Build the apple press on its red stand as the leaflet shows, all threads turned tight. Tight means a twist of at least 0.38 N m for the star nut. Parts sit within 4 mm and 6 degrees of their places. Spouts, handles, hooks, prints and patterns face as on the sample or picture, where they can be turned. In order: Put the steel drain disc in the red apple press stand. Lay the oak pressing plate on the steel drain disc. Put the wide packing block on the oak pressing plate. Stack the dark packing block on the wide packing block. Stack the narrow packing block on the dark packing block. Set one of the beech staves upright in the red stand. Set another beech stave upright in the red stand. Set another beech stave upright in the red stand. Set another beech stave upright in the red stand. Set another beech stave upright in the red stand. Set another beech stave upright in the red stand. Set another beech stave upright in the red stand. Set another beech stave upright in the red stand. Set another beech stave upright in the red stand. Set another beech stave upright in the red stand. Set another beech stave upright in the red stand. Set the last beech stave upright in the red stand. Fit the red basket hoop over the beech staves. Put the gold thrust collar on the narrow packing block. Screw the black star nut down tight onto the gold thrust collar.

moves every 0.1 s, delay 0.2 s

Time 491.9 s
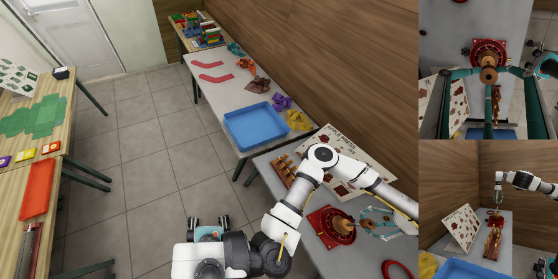C558 R681694260500600500400499507037t500476699i522513699m478513699e605632312

R499506499
R499507499
R499507499
R499507499
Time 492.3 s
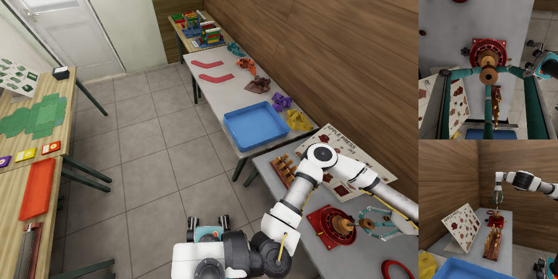C558 R681695260500600500400500507037t500476699i522513699m478513699e605633312

R499507499
R499506499
hold
hold
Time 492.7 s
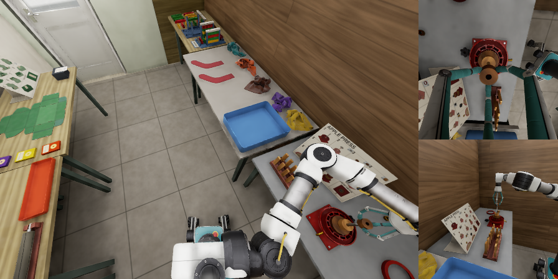C558 R681698260500600500400500507037t500476699i522513699m478513699e605634312

hold
R498510499
R498521499
R499532499i474487491m525485490
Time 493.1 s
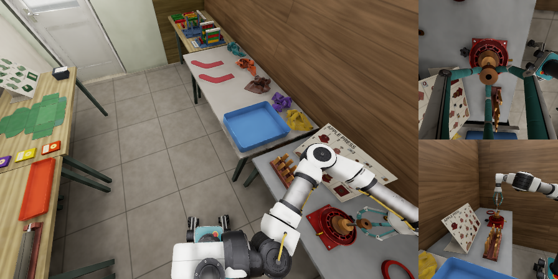C558 R681699260500600500400500507037t500476699i522513699m478513699e605634313

R499536499
R499537498e505517500
R499534499
R499528499
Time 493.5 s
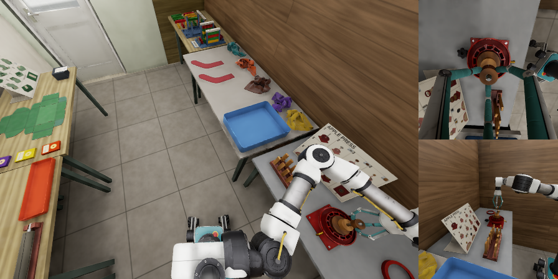C558 R681710260500600500400500507037t500477699i521513699m478513699e605638313

R499521499
R498514499
R499509499
R499505499
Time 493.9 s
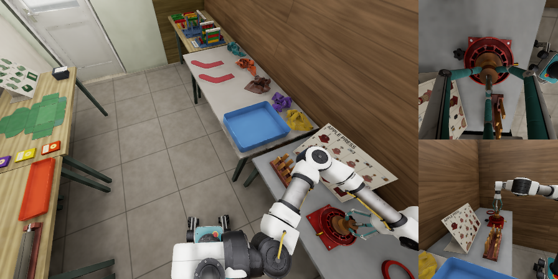C558 R681718260500600500400500507037t500477699i521514699m478513699e605641314

hold
hold
R499500499t500513496i481489493m519489493
Rt500504499i493496498m507496498
R499499499t500499500i501500500m499500500
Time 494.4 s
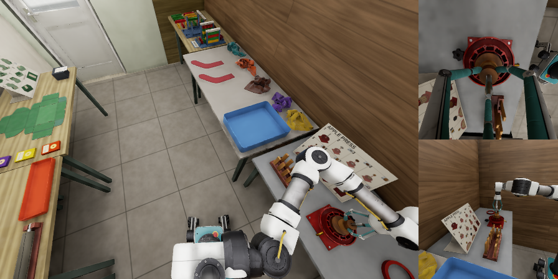C558 R681719260500600500400500507037t500476699i522513699m477513699e605642314

R499497499t500499500i501501500m499501500
R499490499t500499500i501501500m499501500
R500482499500501500500t500498500i502501500m499501500
R506478498500504500500t500494500i505503500m496502500
R513479495500508500500t500493500i506503500m495503500
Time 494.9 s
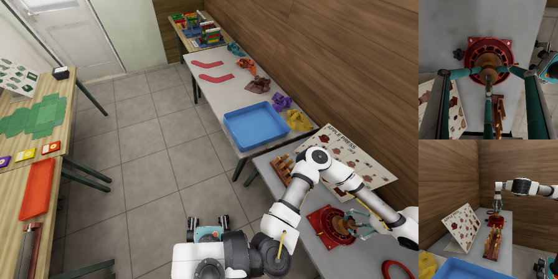C558 R681716260500600500400500507042t500474699i524515700m475514699e605641313

R521485487500513500500t500494500i504502500m496502500
R527493478500517500500i502500500
R529501466500520500500
R529508455500522500500
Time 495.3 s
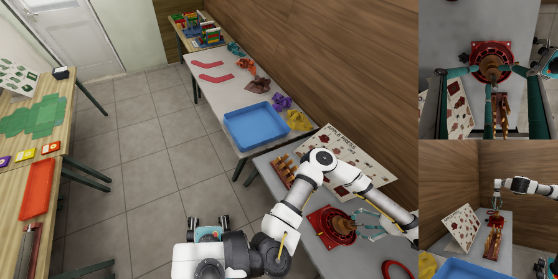C558 R688711257500600500402500519055t500466699i529517700m471517699e611640309

R527513447500524500500
R526517443500524499500
R524519441500524499500
R523520440500523499500
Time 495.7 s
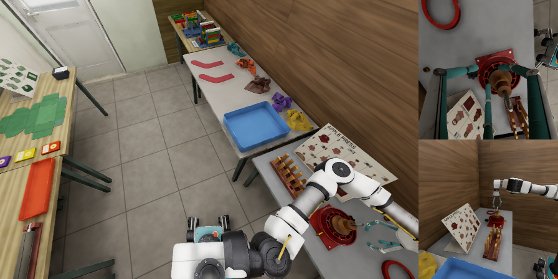C558 R696713243499600500409499541055t500466699i529517700m471517699e620641301

R522520439500523499500
R522520439500523499500
R521521439500523499500
R521521439500523499500
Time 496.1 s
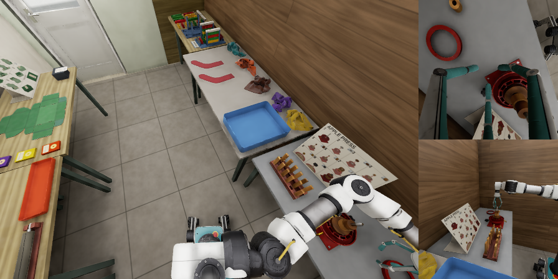C558 R706721221500600500426500567055t500466699i529517700m471517699e634645281

R522521439500522499500
R522521439500522499500
R521522439500522499500
R521523440500522499500
